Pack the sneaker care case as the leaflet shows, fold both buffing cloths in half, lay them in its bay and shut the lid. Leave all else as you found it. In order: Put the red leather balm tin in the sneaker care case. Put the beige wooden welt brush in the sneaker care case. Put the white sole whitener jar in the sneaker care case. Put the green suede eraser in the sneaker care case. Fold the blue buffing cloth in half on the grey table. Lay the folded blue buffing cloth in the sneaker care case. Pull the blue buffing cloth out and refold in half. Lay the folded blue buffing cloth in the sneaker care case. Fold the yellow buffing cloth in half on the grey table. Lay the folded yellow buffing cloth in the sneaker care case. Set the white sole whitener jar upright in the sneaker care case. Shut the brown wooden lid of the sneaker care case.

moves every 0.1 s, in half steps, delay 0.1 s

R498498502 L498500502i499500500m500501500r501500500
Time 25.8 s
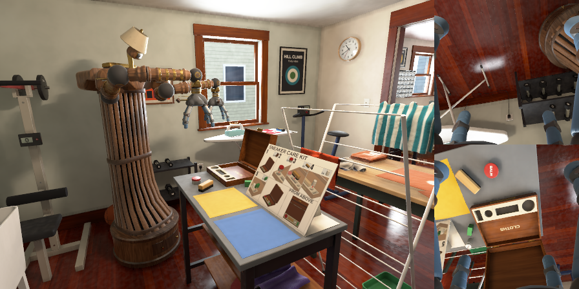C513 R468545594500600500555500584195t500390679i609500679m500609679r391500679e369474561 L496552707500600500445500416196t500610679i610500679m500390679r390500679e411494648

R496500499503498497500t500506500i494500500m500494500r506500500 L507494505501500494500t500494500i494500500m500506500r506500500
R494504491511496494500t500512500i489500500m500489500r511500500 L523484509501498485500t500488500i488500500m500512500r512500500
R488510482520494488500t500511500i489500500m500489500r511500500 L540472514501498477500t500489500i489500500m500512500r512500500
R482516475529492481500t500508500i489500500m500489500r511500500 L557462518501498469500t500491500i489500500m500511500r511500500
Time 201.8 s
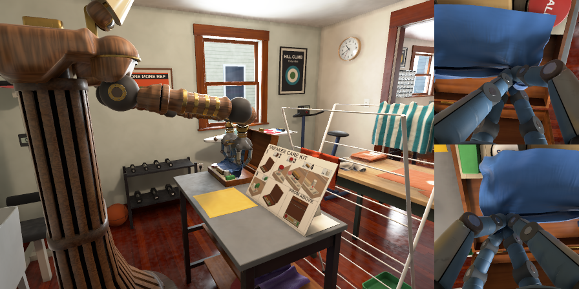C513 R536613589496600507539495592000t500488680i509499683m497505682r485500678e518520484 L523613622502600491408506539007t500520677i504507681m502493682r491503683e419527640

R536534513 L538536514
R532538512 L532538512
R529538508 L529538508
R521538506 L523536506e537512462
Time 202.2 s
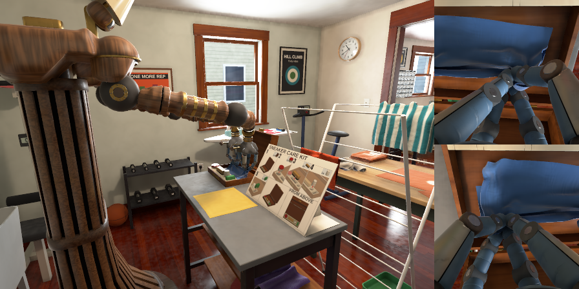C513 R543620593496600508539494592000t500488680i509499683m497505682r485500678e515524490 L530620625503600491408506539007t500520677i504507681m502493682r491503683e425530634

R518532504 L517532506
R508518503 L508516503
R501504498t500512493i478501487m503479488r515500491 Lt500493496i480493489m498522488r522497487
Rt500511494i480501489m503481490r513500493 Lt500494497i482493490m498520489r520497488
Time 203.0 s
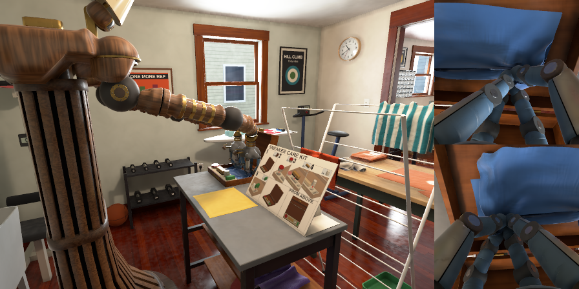C513 R547627594497600508539494592000t500488679i509499683m497506682r485500678e512528495 L534627626503600492408506539008t500521678i503507680m501494682r490503683e430532630

Ri486501493
hold
L499498497i489496495r515497492
Rt500503497i492501495m503492496r504500497 Lt500499499i496496498m499508496r509497494
Rt500491499i511501499m503509499r494500499 Lt500505500i512496501m499491499r494497497
Rt500479502i520501497m503516496r485500500 Lt500509501i525493501m499477500r478496499
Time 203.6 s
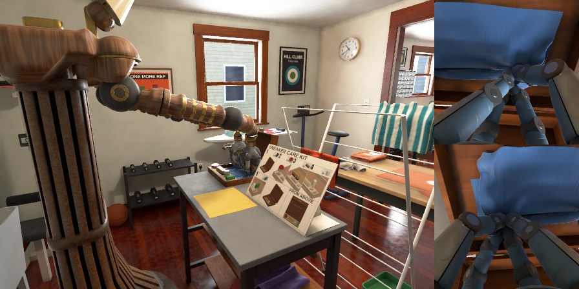C513 R547627594497600508539494592001t500486679i511499682m498506682r483499678e512528494 L534627626503600492408506539012t500523678i505507681m501492683r488503682e430532630

Rt500481501i525501499m502527499r485501501 Lt500509501i528496498m499476496r479497497
Rt500489499i516501497m501525499 Li523495498
Rt500498499i508500499m500515500
Rt500500499i501500499r498500500 Lr497500500
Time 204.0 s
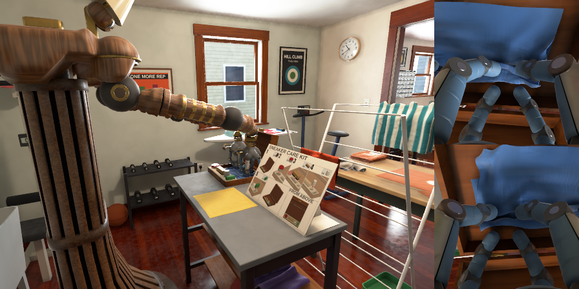C513 R547627594497600508539494592044t500468679i532500679m500531679r469500679e512528494 L534627626503600492408506539043t500532679i531501679m500470679r469500679e430532630

Rm500501500
L499496497
R499496497
R497494497 L497494497
R497492497 L497492497
R497490497 L497490497
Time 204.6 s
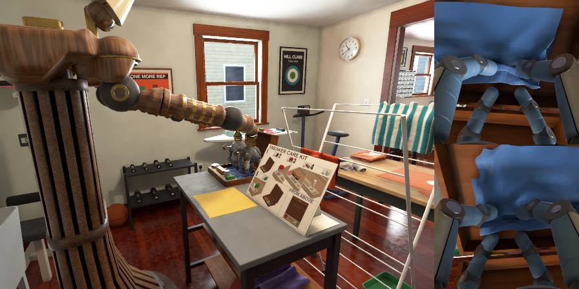C513 R547627594497600508539494592045t500468679i532500679m500532679r468500679e512528494 L534627626503600492408506539045t500532679i532500679m500468679r468500679e429532630

R497490497 L497490497
R495488496 L497486497
R495484496 L495482496
R495478496e500488506 L493478495
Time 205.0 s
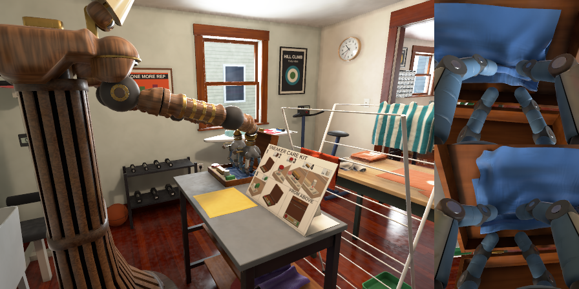C513 R547625594497600508539494592045t500468679i532500679m500532679r468500679e512527494 L534625626503600492408506539045t500532679i532500679m500468679r468500679e429531631

R493472495e502484505 L491474495
R486466493 L486468493
R478464490 L478464490
R473460486 L472460490
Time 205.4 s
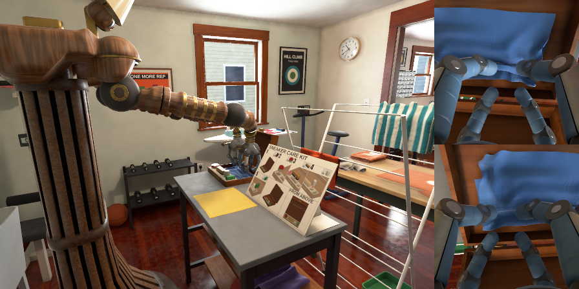C513 R545619593497600508539494592045t500468679i532500679m500532679r468500679e515523490 L532619625503600492408506539045t500532679i532500679m500468679r468500679e425528635

R472456483498500499500 L467458490502500501500e484482520
R472460477494500498500 L466460494506500502500e487476519
R474466471492500499500 L463464502507500505500e488478515
R479472469490500498500 L466472507509500505500e490484511
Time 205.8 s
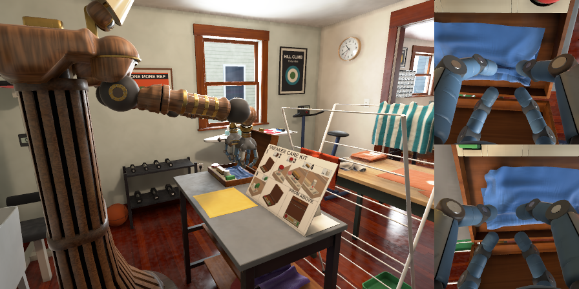C513 R539610589499600506539495592045t500468679i532500679m500532679r468500679e519518484 L525610624503600495408505539045t500532679i532500679m500468679r468500679e419523641

R487480472490500498500 L472480507509500505500e501486504
R492490482 L482490504e504492499
R496494492498500499500
L499498497
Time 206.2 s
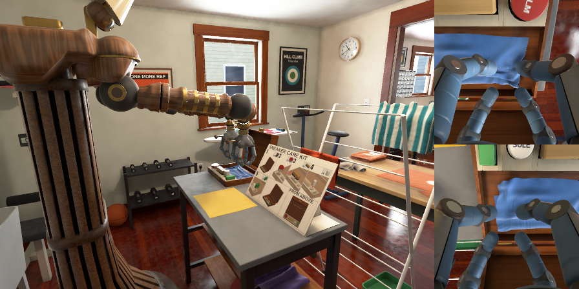C513 R537607585500600501539500592045t500468679i532500679m500532679r468500679e520515483 L520607626500600500408500539045t500532679i532500679m500468679r468500679e417521643

hold
hold
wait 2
R496496499 L499496497
hold
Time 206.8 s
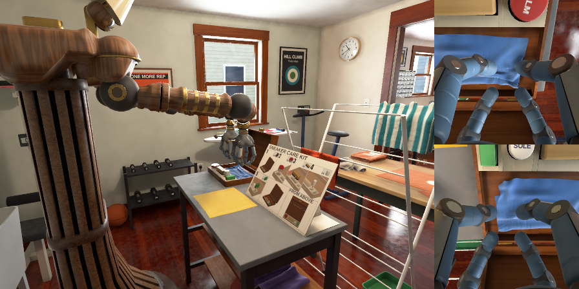C513 R537607585500600500539500592045t500468679i532500679m500532679r468500679e520515483 L520607626500600500408500539045t500532679i532500679m500468679r468500679e417521643

R497498497
hold
hold
R496510505501500496500t500495500i505500500m500505500r495500500 L499510497504500495500t500504500i504500500m500495500r495500500
R493522512503500491500t500490500i510500500m500510500r489500500 L499522496505500491500t500510500i510500500m500490500r490500500
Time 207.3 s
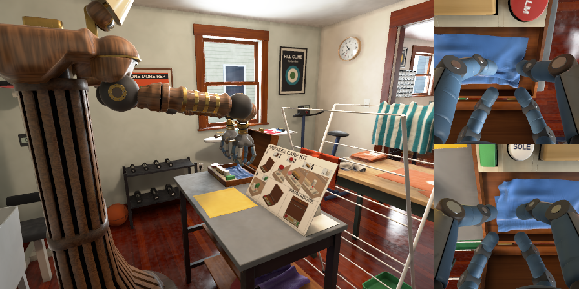C513 R536608585501600501539499592047t500467679i533500679m500533679r467500679e519515483 L520608626501600501408501539047t500533679i533500679m500467679r467500679e417521643

R491534518505500487500t500485500i515500500m500515500r485500500e491512520 L499534496505500487500t500515500i515500500m500485500r485500500
R491540520505500485500t500487500i514500500m500514500r486500500 L501540496505500485500t500513500i514500500m500486500r486500500
R491542518505500485500i509500500 L500544494505500487500m500491500
R493544514506500489500 L500544494504500489500
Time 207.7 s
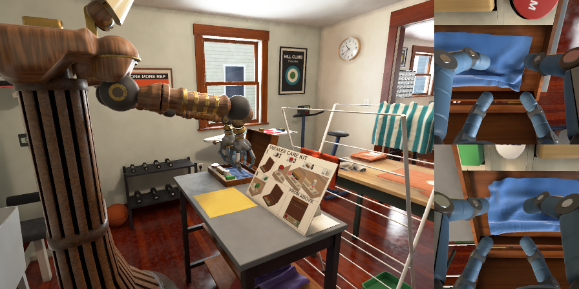C513 R535617590511599504538492592078t500451679i548500679m500548679r452500679e518518486 L521616625511599504408508539078t500549679i548500679m500452679r452500679e413527644

R494540506505500493500 L498540495503500492500e495522496
R496534501 L496534494501500496500
R497524497 L497524497
R498520495e494510511 L497520497
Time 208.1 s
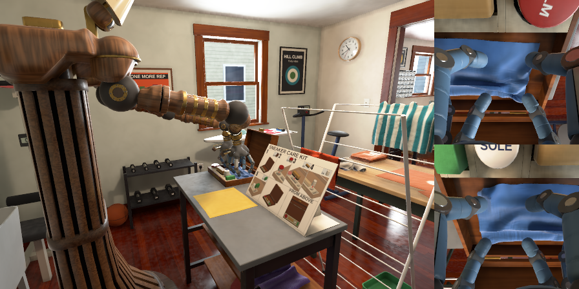C513 R534625591514599505538489592080t500450679i550500679m500550679r450500679e516523487 L521624625514599506409511539080t500549679i550500679m500450679r450500679e411531644

R497516497 L497516497
R497514497 L497514497
R495512496 L497510497
R499506497 L499506497
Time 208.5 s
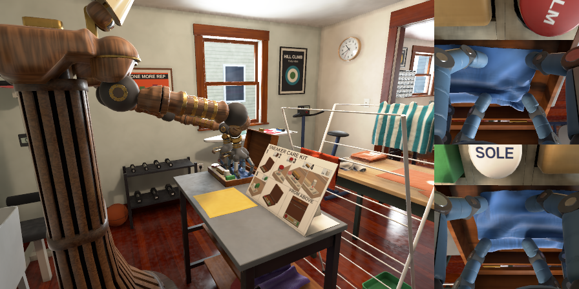C513 R534628591514599506538489592080t500450679i550500679m500550679r450500679e516524488 L520628625514599506409511539080t500550679i550500679m500450679r450500679e411533643

R503502499 L503502499
R506500500 L506498500
R510500502 L510498502
R510500502 L510498502
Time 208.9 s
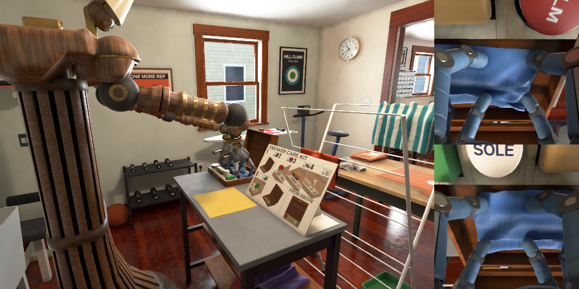C513 R535629592514599506538489592081t500450679i550499679m500550679r450500679e515525489 L522629625514599506409511539080t500550679i550500679m500450679r450500679e412533642

R510498502i500501500 L510498502
R510498502t500501501 L509496503
R510498502 L508496501
R508498501 L508498501
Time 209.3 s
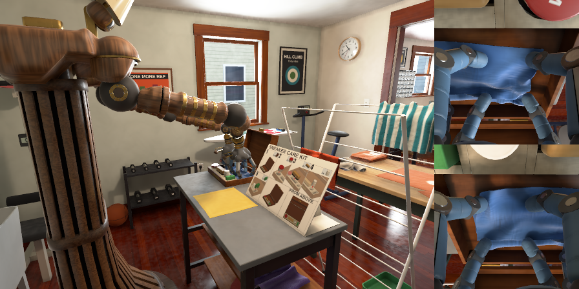C513 R537629593514599505538490592081t500450679i550500679m500550679r450500679e515525490 L524628626514599506409511539080t500550679i550500679m500450679r450500679e414533641

R506500500t500501500 L506498500
R504498499 L504498499
Rt500501499
L499496497
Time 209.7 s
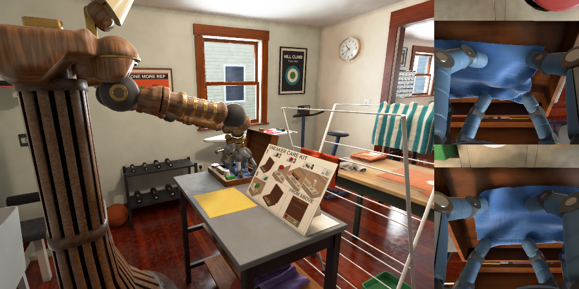C513 R538628593514599505538490592080t500450679i550500679m500550679r450500679e514525491 L525628627514599506409511539080t500550679i550500679m500450679r450500679e415533641

R499492497 L499490497
R499484497 L499482497
R499470497t500499500 L499470497e504484501
R499456497 L497458497e507474505
